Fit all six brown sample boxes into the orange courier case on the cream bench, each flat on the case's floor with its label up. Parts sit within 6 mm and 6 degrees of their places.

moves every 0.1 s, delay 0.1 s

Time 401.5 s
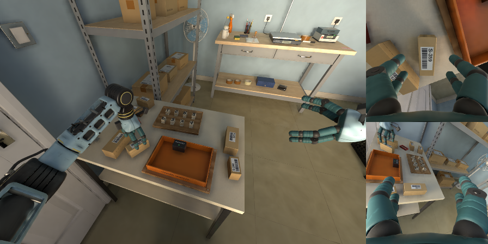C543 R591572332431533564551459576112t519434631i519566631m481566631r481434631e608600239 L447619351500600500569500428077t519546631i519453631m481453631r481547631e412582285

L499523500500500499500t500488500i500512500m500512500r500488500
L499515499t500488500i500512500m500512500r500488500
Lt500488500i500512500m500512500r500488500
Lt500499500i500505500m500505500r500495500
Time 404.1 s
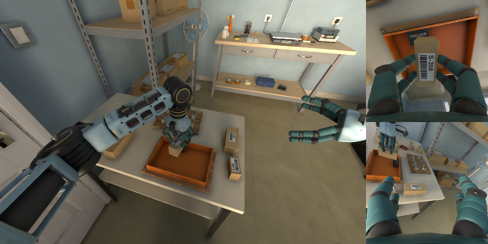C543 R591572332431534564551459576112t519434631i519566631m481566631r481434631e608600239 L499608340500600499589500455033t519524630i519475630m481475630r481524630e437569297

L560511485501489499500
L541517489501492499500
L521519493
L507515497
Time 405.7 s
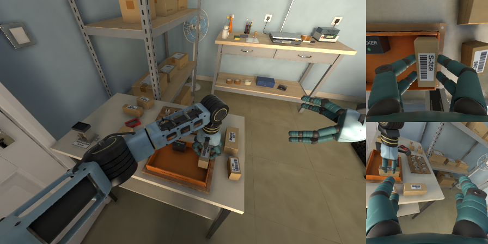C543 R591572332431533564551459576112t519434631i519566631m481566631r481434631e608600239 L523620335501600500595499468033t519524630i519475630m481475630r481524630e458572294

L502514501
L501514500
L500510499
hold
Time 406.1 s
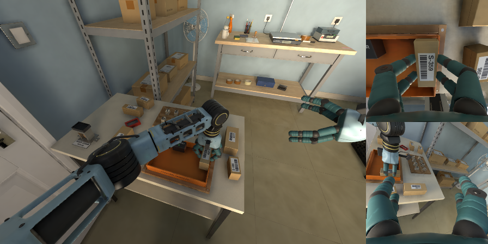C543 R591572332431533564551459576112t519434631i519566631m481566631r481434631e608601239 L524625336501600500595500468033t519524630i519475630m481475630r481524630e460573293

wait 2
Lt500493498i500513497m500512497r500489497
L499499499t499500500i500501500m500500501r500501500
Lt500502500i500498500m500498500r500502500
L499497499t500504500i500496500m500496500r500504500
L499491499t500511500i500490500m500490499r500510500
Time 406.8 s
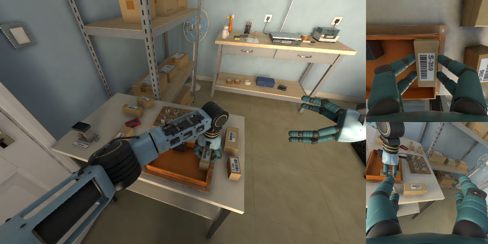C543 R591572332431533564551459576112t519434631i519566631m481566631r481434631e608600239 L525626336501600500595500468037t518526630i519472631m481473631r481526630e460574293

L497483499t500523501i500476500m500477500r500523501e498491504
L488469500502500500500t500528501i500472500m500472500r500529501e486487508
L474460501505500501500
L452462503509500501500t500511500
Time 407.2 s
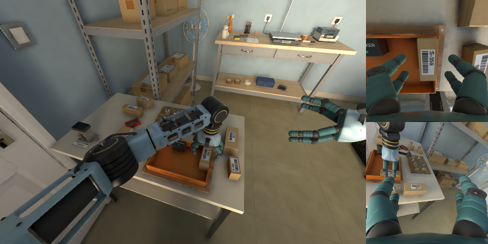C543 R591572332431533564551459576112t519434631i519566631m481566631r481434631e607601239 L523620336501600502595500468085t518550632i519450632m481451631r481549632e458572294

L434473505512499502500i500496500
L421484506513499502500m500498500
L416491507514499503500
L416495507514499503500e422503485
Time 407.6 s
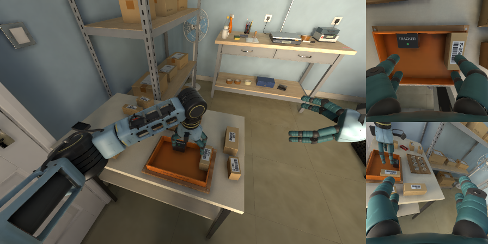C543 R591572332431533564551459576112t519434631i519566631m481566631r481434631e608601239 L502611338499599516595505469098t518557631i519443631m481443631r481557631e438572296

L416498507515499503500e426500479
L416500506514499503500e426498471
L415501506514499503500
L415500507515499503500
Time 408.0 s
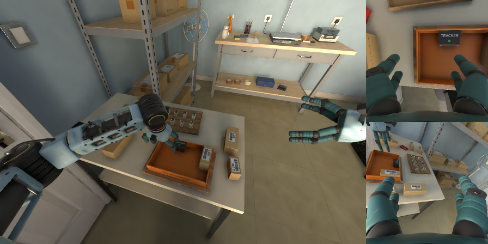C543 R591572332431533564551459576112t519434631i519566631m481566631r481434631e608601239 L475610341497594533595513472098t518557631i519443631m481442631r481557631e413573290

L415501507515499503500
L416500507515500503500
L417501507513500503500e451486446
L422504514503500502500
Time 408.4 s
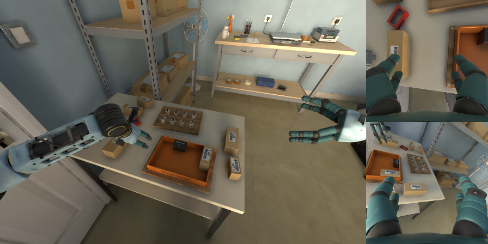C543 R591572332431533564551459576112t519434631i519566631m481566631r481434631e608601239 L447610344494587549595520475098t518557632i519443631m481442631r481557631e391572274

L430508522492499500500
L449513529478499498500
L469516532469499496500
L486515530466500495500
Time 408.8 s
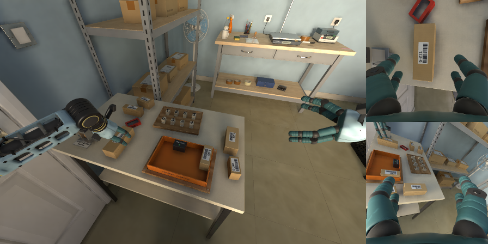C543 R591572332431533564551459576112t519434631i519566631m481566631r481434631e608601240 L425614352494592539595517474098t518557632i519443631m481442631r481557631e384568266

L495513525469500495500
L499509517476500497500
L501505510484500498500
L501502504
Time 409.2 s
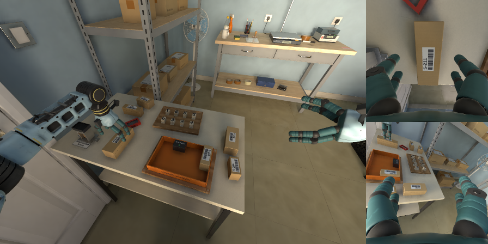C543 R591572332431534564551459576112t519434631i519566631m481566631r481434631e608601239 L422618359500600505595501470098t518557632i519443631m481442631r481557631e398568281

L501500501497500500500
hold
hold
L500500499
hold
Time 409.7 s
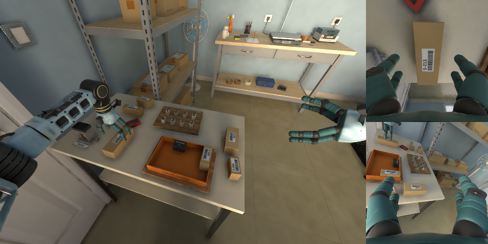C543 R591572332431534564551459576112t519434631i519566631m481566631r481434631e608601239 L422619360500600500595500470098t518557632i519443631m481442631r481557631e403567286

hold
L500510497t500495500i500505500m500506500r500495500
L501519495t500489500i500511500m500512500r500489500
L501525495i500511500m500512500r500489500
L500523497t500490500i500511500m500512500r500489500
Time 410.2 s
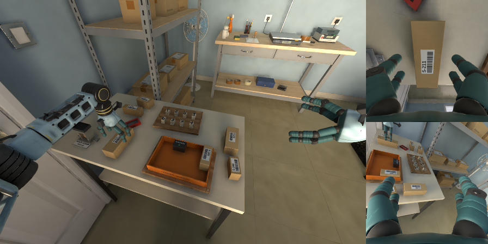C543 R591572332431533564551459576112t519434631i519566631m481566631r481434631e608601239 L423622359500600500595500470085t518550632i519449631m481449631r481551631e402568285

L499515498t500489500i500511500m500512500r500489500
L499508499500500501500t500489500i500511500m500512500r500489500
Lt500489500i500511500m500511500r500489500
Lt500496500i500504500m500505500r500495500
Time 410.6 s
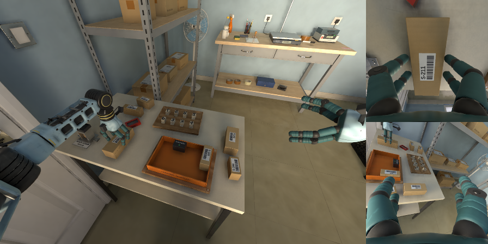C543 R591572332431534564551459576112t519434631i519566631m481566631r481434631e608601239 L422628359500600500595500470060t518537632i519461631m481463631r481539632e403571285

Lt500501500i500505500m500500499r500495500
Lt500496499i500506499m500506499r500495499
Lt500489498i500516498m500516498r500485498
Lt500482496i500524494m500526494r500476494
Lt500482496i500526494m500527494r500474494
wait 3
L501498499
hold
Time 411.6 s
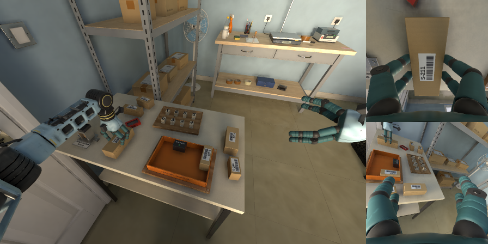C543 R591572332431534564551459576112t519434631i519566631m481566631r481434631e608601239 L422628359499600500595501470053t518534631i519465631m481465631r481534631e403571285

hold
hold
L499491499
L499482498
L500464498e497485503
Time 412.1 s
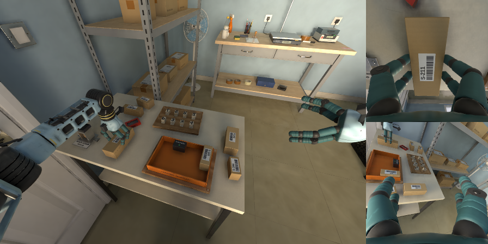C543 R591572332431534564551459576112t519434631i519566631m481566631r481434631e608601239 L423627359499600500595501470053t518534631i519465631m481465631r481534631e403571285

L505451497500500499500e497479504
L521450492500500498500
L541460486500500497500
L559476481500500497500
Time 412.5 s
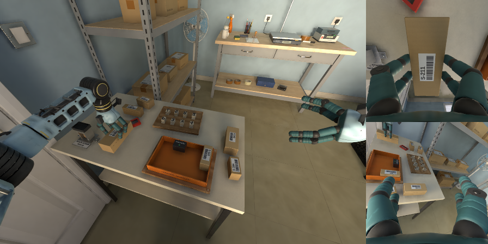C543 R591572332431533564551459576112t519434631i519566631m481566631r481434631e608601239 L425614358500600500595500470053t518534631i519465631m481465631r481534631e402565285

L569488478500500496500
L573496477499500496500
L574499476499500495500e521508511
L573500475499500495500e523505512
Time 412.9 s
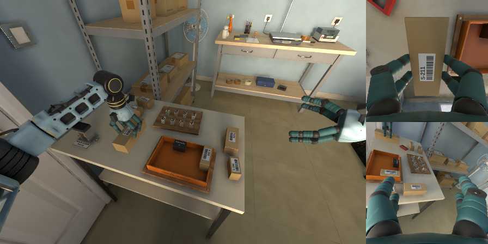C543 R591572332431534564551459576112t519434631i519566631m481566631r481434631e608601239 L446608352504600501595497470053t518534631i519465631m481465631r481534631e404566287

L570501476500500495500
L560505479
L547511484500501497500
L529514490
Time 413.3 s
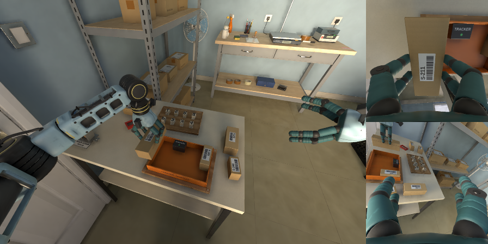C543 R591572332431534564551459576112t519434631i519566631m481566631r481434631e608601239 L469608345508600501595493471053t518534631i519465631m481465631r481534631e412568291

L514514494
L504510497
hold
hold
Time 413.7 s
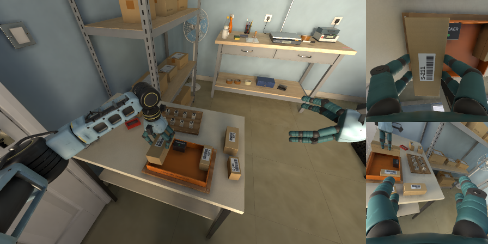C543 R591572332431534564551459576112t519434631i519566631m481566631r481434631e608601239 L477613343509600500595491470053t518534631i519465631m481465631r481534631e415571291

hold
hold
L497501499501500499500
L496503500
L496507500
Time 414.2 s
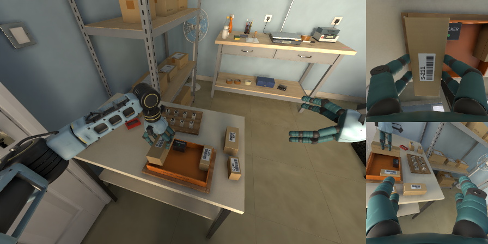C543 R591572332431533564551459576112t519434631i519566631m481566631r481434631e608601239 L477614343510600500595491470053t518534631i519465631m481465631r481534631e415571291

L497509499
L496508497
L494505495500500501500
L497505496500500506500
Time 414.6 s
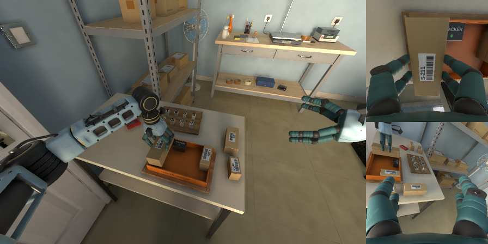C543 R591572332431533564551459576112t519434631i519566631m481566631r481434631e608601239 L476617343510599501595490470053t518534631i519465631m481465631r481534631e414573291

L501507497500499511500
L504510499500500510500
L503512500
L501513500500500502500
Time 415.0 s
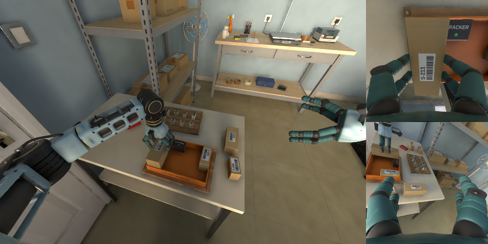C543 R591572332431533564551459576112t519434631i519566631m481566631r481434631e608601239 L476619342501600501595499470053t518534631i519465631m481465631r481534631e417573292

L500513500
L500513500
L500513500
L499510499
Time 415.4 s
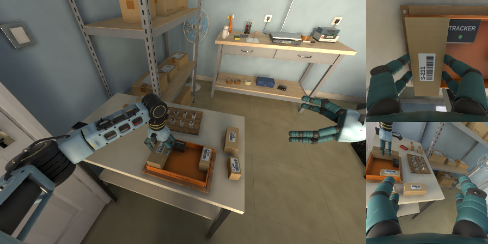C543 R591572332431534564551459576112t519434631i519566631m481566631r481434631e608601239 L476624342500600500595500470053t518534631i519465631m481465631r481534631e419574292

L499505499
hold
hold
R499500500499502499500t500505500i500495500m500495500r500505500 Lt500492499i500513498m500514498r500487498
R498502502497505498500 Lt501500500i500500499m500501500r500501500
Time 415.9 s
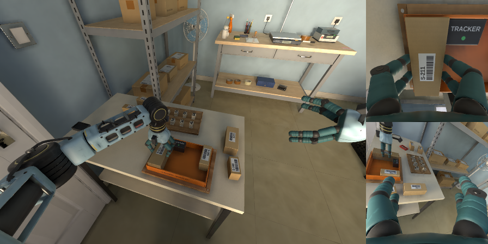C543 R591572332431533564551459576112t519434631i519566631m481566631r481434631e608601239 L476626343499600500595501470053t518534631i519465631m481465631r481534631e419575292

R497505506493510496500t500505500 L499499499t500502500i500498500m500498500r500502500
R496508509489514494500t500504500i500496500m500496500r500504500 L499497499t500504500i500496500m500496500r500504500
R496510512486518493500t500503501i500495501m500495501r500505501 L499493499t500509500i500491500m500491500r500509500
R495511513485521494500t500512502i500481503m500481503r500519503 L498486499t500509500i500491500m500491500r500509500
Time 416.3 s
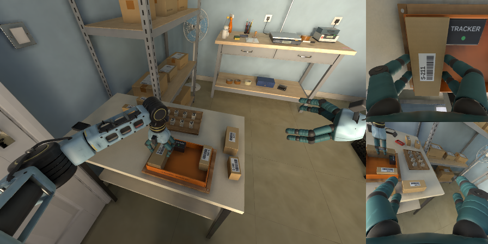C543 R590574334439540568556462574104t519440631i519560631m481560631r481440631e609599238 L476626343499600500595501470058t519537631i519463631m481463631r481537631e419575292

R493512513485524496500t500505501i500493502m500493502r500507502 L495472499502500500500t500506500i500494500m500494500r500506500
R491512512485525499500t500514501i500479502m500479502r500521502 L489460501505499500500t500502500i500498500r500502500e486482500
R488512510484526503500t500494498i500508497m500508497r500492497 L472458503514497499500
R485511509483526507500t500493498 L455466507523494498500
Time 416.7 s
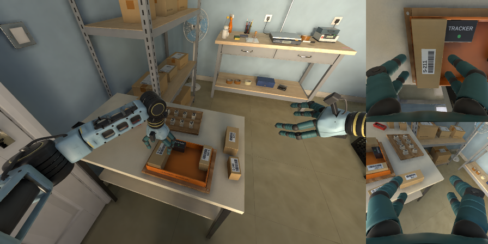C543 R589579339459556572572472563082t519449633i519548634m481548634r481452634e614594238 L475619343500600503595501470074t519545631i519455631m481456631r481545631e417572292

R482511508481526511500 L441477509530493498500
R479512507481525514500 L436485510532492497500
R477514505481526516500r500497500e509479522 L439488509531493497500
R475517505481526517500i500501500m500501500e506482524 L446489508527494497500
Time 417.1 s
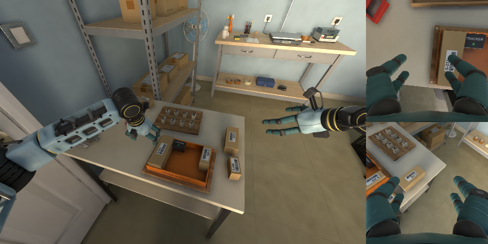C543 R584583342474568569590492543097t519443631i519556631m481556631r481444631e618587242 L459609347501595532597507479074t519545631i519455631m481456631r481545631e399570282

R470522504482528516500e502486527 L460491505521496498500
R465528505483528515500e496494531 L473493504514497498500
R460540507487529510500e486509534 L486497502
R456548510490528505500e473525539 L494499501503499500500
